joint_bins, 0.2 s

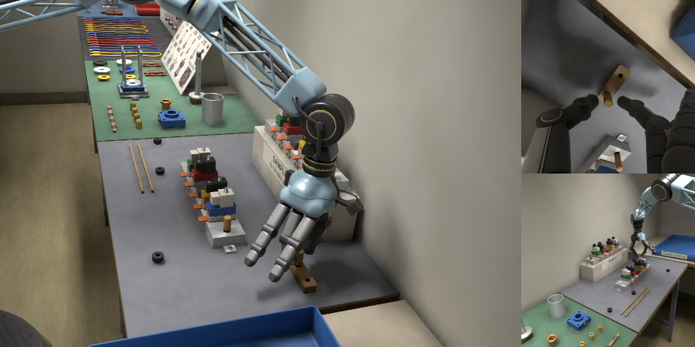R joints 33 66 -34 65 31 60 107, 597 -652 57, -8 -1 -100, -99 -13 8, 32, tips 0 -29 176, 30 124 157, 0 26 178, -30 122 159. Torso joints 530. Camera -73 -1199 681, 62 63 -47, 74 -66 9

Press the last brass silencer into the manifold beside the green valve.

128 128 128 128 128 128 128 36 128 131 128 128 128 128 128 125 128 128 127 129 128
